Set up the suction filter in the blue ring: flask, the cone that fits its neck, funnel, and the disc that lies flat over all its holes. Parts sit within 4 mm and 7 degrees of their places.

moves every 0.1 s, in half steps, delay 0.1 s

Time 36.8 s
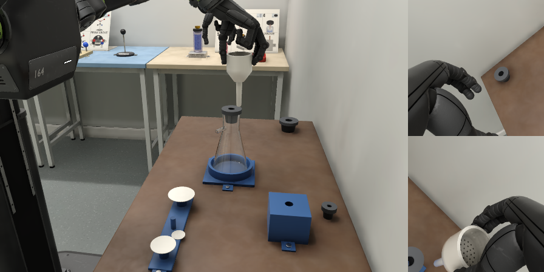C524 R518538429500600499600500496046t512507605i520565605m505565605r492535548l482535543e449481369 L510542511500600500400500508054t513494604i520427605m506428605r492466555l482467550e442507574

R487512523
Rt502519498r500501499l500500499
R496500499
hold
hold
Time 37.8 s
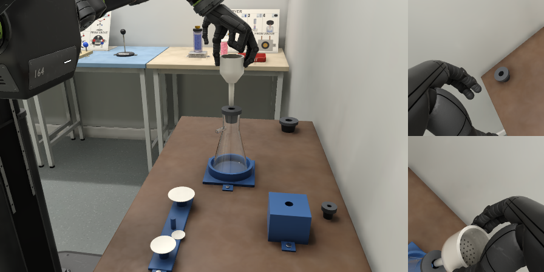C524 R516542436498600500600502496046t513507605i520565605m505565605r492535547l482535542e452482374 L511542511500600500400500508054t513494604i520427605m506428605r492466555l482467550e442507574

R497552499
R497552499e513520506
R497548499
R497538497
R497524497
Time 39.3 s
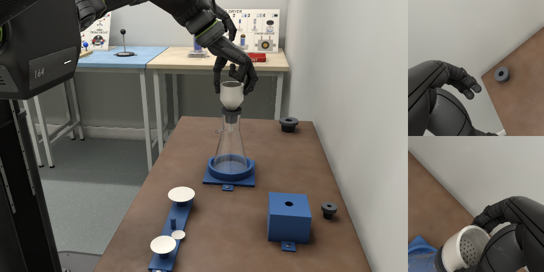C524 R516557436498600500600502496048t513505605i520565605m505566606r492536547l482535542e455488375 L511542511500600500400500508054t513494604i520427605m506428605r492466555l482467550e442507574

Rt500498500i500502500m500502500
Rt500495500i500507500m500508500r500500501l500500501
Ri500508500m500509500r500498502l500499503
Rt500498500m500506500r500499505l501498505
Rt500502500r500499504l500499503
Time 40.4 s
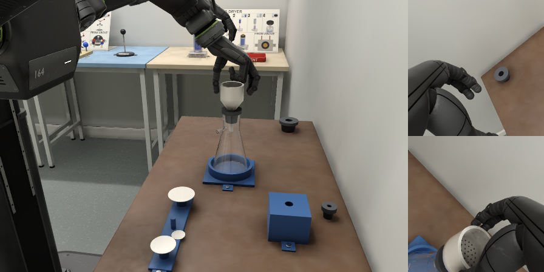C524 R516557436498600500600502496060t513502605i520575605m505575606r492533555l482533549e455488375 L510542511500600500400500508054t513494604i520427605m506428605r492466555l482467550e442507574

hold
hold
R497498497
hold
hold
R497498497
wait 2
R497474497
R496450493t500502500i500497500m500497500
R485436475t500504500i500496500m500496500
R473444450500502500500e463470458
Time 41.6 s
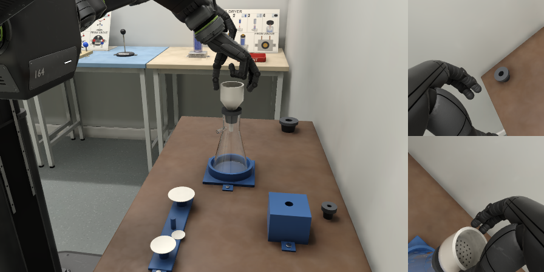C524 R516553435498600500600502496060t513503605i520574605m505575606r492533555l482533550e454487374 L511542511500600500400500508054t513494604i520427605m506428605r492466555l482467550e442507574

R461478422500504500500t500501500i500499500m500500499e455484437
R453516404500504500500t500504500i499497500m500497499e453502423
R448550397500506500500t500501500i500499500m500499500e453522417
R448566397t500504500i500498500m500498500e453532417
R450572401500506500500t499500500i500501500m500501501
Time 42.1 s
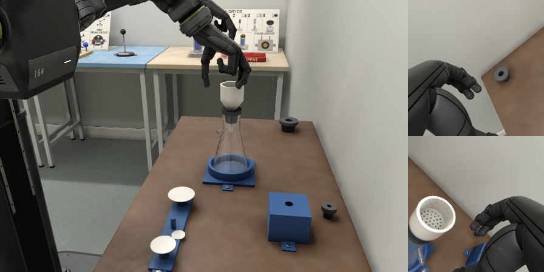C524 R509550420499600500600501494051t513507605i520570605m505570605r492533555l482533550e445485360 L510542511500600500400500508054t513494604i520427605m506428605r492466555l482467550e442507574

R450574401
R450576401500506500500t500499500e445568419
R450576401500506500500e437576420
R450576401498506501500e430588422
R450574401498506501500e419588428
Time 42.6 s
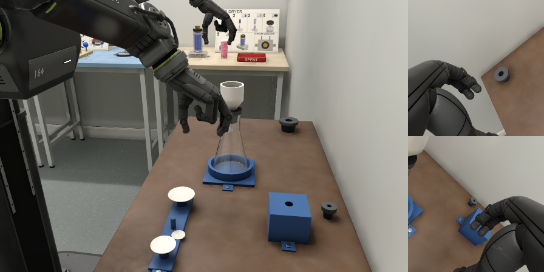C524 R498567398499600501599501490051t513508605i520571605m505572606r492533555l482533550e433497342 L510542511500600500400500508054t513494604i520427605m506428605r492466555l482467550e442507574

R450574401e414586440
R450576401500506500500e409574450
R450574401499506498500e404568459
R451572405499506498500
R457562417
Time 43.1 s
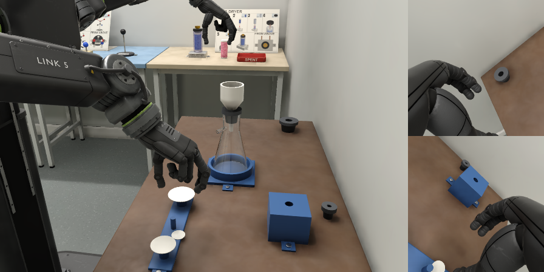C524 R488583377500600500599500486051t513508605i520571605m505572606r492533555l482533550e414514329 L510542510500600500400500508054t513494604i520427605m506428605r492466555l482467550e442507574

R466550436
R478530461500502500500
hold
hold
hold
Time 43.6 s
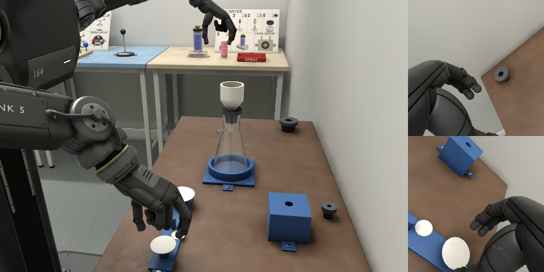C524 R482593364500600500599500484051t513508605i520571605m505572606r492533555l482533550e402520326 L510542510500600500400500508054t513494604i520427605m506428605r492466555l482467550e442507573

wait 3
R501498502
hold
R501498502
hold
hold
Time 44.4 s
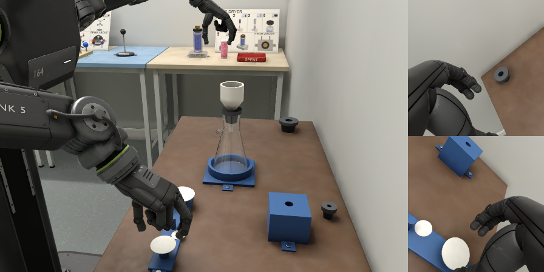C524 R482593364500600500599500484051t513508605i520571605m505572606r492533555l482533550e402520326 L510542510500600500400500508054t513494604i520427605m506428605r492466555l482467550e442507573

R501514502
R501530504
R501540504e518518504
R501542504
R501534502
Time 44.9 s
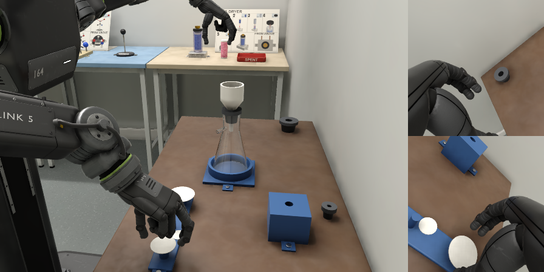C524 R483598365500600500599500484051t513508605i520571605m505572606r492533555l482533550e405521326 L510542510500600500400500508054t513494604i520427605m506428605r492466555l482467550e442507573

R498526501
R498514501
hold
hold
Rt500502500i500497500m500497500
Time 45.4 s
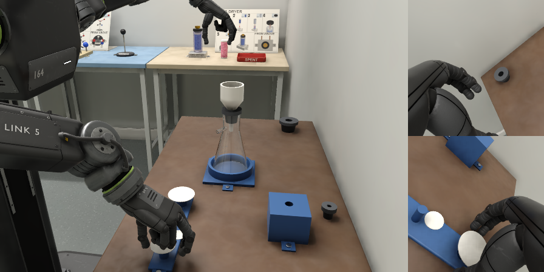C524 R483602365500600500599500484051t513508605i520571605m505572606r492533555l482533550e407524327 L510542510500600500400500508054t513494604i520427605m506428605r492466555l482467550e442507573

Rt500504500i500495500m500495500
Ri500495500m500495500
Rt500504500i500496500m500495500
Rt500501500i500499500m500499499
Rt500504499i500498500m500497499r500500499l500500499
Rt500502500i500499500m500499500r499500500l500500501
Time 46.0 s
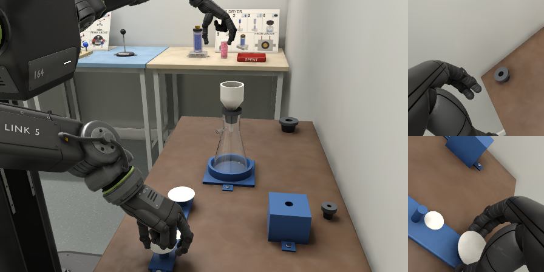C524 R483602365500600500599500484041t513512605i520565605m505565606r492533555l482533550e407524327 L510542510500600500400500508054t513494604i520427605m506428605r492466555l482467550e442507573

Rt500503500i500498500m500498500l500499500
Rt499500500i500501500m500501500l500500501
Ri500501500m500501500
Rt500499500i500501500r501500500
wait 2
R498498501
R498494501
R500490500
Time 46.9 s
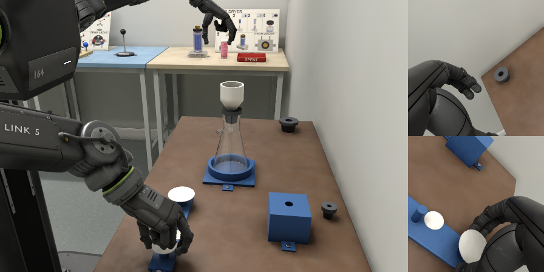C524 R483602365500600500599500483038t513514605i520565605m505565605r492533555l482533550e407524327 L510542510500600500400500508054t513494604i520427605m506428605r492466555l482467550e442507573

R500484500
R501468504
R504450511
R514434535500496500500
R526426559500494500500
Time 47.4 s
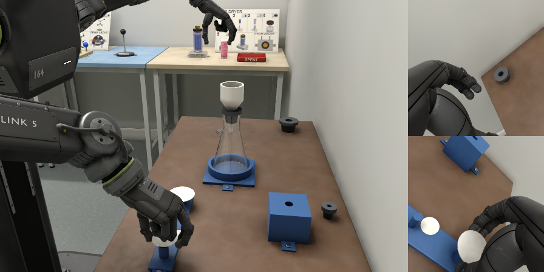C524 R483597365500600500599500483039t513514605i520565605m505565605r492533555l482533550e405522326 L510542510500600500400500508054t513494604i520427605m506428605r492466555l482467550e442507573

R535424579500492500500
R538422587500490500500
R540422592500490500500e582460529
R540422592500490500500
R540422592500490500500
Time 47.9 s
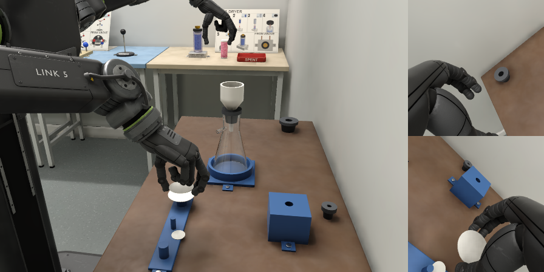C524 R491581381500600500599500489039t513514605i520565605m505565605r492533555l482533550e417517329 L511542510500600500400500508054t513494604i520427605m506428605r492466555l482467550e442507573

R540422592500490500500
R540422592500490500500
R539422590500490500500e571452554
R539422590500490500500e566448558
R539422590501490497500
